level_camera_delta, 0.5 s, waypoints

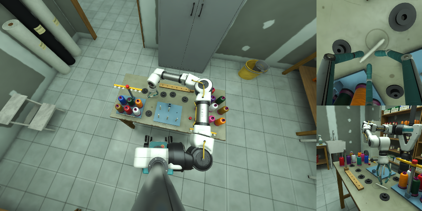R -70 991 493, -11 99 8, 36 12 -93, 34, tips 0 -23 200, 20 11 199, -21 12 199. Base. Camera 1037, 0 93 36, 100 0 0

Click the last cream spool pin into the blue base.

R502498501522457514498t500501500i500500501m501499500 B500500500
